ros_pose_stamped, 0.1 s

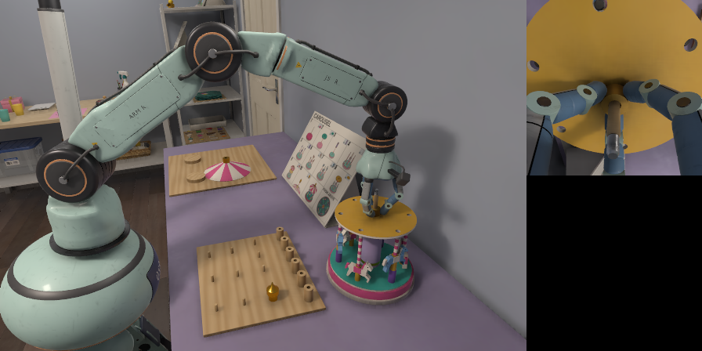R 614 -143 198, 2 -1 -100, -85 52 -2, 19, tips 0 -16 147, 15 9 147, -16 9 147. Base. Camera 198 -738 616, 22 88 -42, 96 -27 -5
pose: {position: {x: 0.6141, y: -0.1426, z: 0.1977}, orientation: {x: -0.487, y: 0.873, z: -0.010, w: 0.005}}
gripper: {position: 0.0189}
thumb: {thumb_x: 0.0000, thumb_y: -0.0163, thumb_z: 0.1470}
index: {index_x: 0.0147, index_y: 0.0093, index_z: 0.1468}
middle: {middle_x: -0.0162, middle_y: 0.0091, middle_z: 0.1465}
base: {forward: 0.0000, left: 0.0000, turn_left: 0.000}

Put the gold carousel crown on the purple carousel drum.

pose: {position: {x: 0.6130, y: -0.1431, z: 0.1942}, orientation: {x: -0.494, y: 0.870, z: -0.009, w: 0.008}}
gripper: {position: 0.0041}
thumb: {thumb_x: 0.0000, thumb_y: -0.0132, thumb_z: 0.1461}
index: {index_x: 0.0121, index_y: 0.0073, index_z: 0.1458}
middle: {middle_x: -0.0117, middle_y: 0.0075, middle_z: 0.1450}
